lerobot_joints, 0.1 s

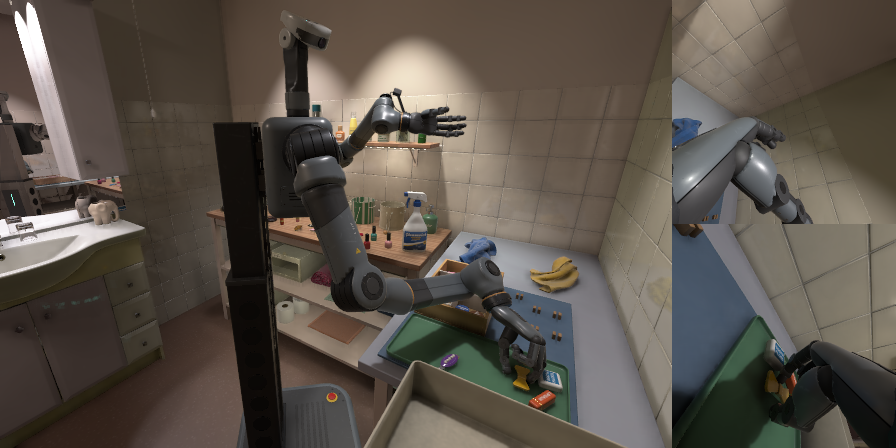R joints 10 28 -28 82 -21 -95 71, 498 -408 32, -30 -41 -86, 61 -78 15, 16, tips 16 24 124, 25 68 125, 6 44 75, -13 40 67. L joints 39 62 -10 137 -147 64 -21, 532 66 568, 59 -79 14, -79 -54 30, 96, tips 17 13 122, 29 -106 123, 6 -107 125, -18 -107 121. Torso joints 764. Base. Camera 32 -875 552, 13 94 -32, 99 -14 -1
{"right_j1.pos": 10.1, "right_j2.pos": 28.3, "right_j3.pos": -28.4, "right_j4.pos": 82.5, "right_j5.pos": -20.8, "right_j6.pos": -95.3, "right_j7.pos": 70.8, "right_grip.pos": 16, "right_thumb_x.pos": 16.2, "right_thumb_y.pos": 23.9, "right_thumb_z.pos": 123.9, "right_index_x.pos": 25.5, "right_index_y.pos": 68.3, "right_index_z.pos": 124.8, "right_middle_x.pos": 5.6, "right_middle_y.pos": 43.7, "right_middle_z.pos": 74.8, "right_ring_x.pos": -13.1, "right_ring_y.pos": 40.1, "right_ring_z.pos": 66.8, "left_j1.pos": 38.9, "left_j2.pos": 62.4, "left_j3.pos": -9.9, "left_j4.pos": 137.3, "left_j5.pos": -146.6, "left_j6.pos": 63.8, "left_j7.pos": -21.3, "left_grip.pos": 100, "left_thumb_x.pos": 16.8, "left_thumb_y.pos": 12.7, "left_thumb_z.pos": 122.0, "left_index_x.pos": 29.1, "left_index_y.pos": -106.0, "left_index_z.pos": 123.5, "left_middle_x.pos": 5.6, "left_middle_y.pos": -106.9, "left_middle_z.pos": 124.6, "left_ring_x.pos": -18.0, "left_ring_y.pos": -107.0, "left_ring_z.pos": 121.0, "t1.pos": 763.7, "forward.pos": 0.0, "left.pos": 0.0, "turn_left.pos": 0.0}

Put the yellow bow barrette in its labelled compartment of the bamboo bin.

{"right_j1.pos": 10.1, "right_j2.pos": 28.3, "right_j3.pos": -28.4, "right_j4.pos": 82.4, "right_j5.pos": -20.8, "right_j6.pos": -95.2, "right_j7.pos": 70.9, "right_grip.pos": 8, "right_thumb_x.pos": 17.2, "right_thumb_y.pos": 29.9, "right_thumb_z.pos": 123.9, "right_index_x.pos": 25.5, "right_index_y.pos": 64.3, "right_index_z.pos": 124.8, "right_middle_x.pos": 5.6, "right_middle_y.pos": 43.7, "right_middle_z.pos": 74.4, "right_ring_x.pos": -13.2, "right_ring_y.pos": 40.4, "right_ring_z.pos": 66.3, "left_j1.pos": 39.0, "left_j2.pos": 62.4, "left_j3.pos": -9.9, "left_j4.pos": 137.2, "left_j5.pos": -146.6, "left_j6.pos": 63.8, "left_j7.pos": -21.3, "left_grip.pos": 100, "left_thumb_x.pos": 16.8, "left_thumb_y.pos": 12.6, "left_thumb_z.pos": 122.0, "left_index_x.pos": 29.1, "left_index_y.pos": -105.9, "left_index_z.pos": 123.5, "left_middle_x.pos": 5.6, "left_middle_y.pos": -106.9, "left_middle_z.pos": 124.6, "left_ring_x.pos": -18.0, "left_ring_y.pos": -107.0, "left_ring_z.pos": 121.0, "t1.pos": 763.6, "forward.pos": 0.1, "left.pos": 0.0, "turn_left.pos": 0.0}
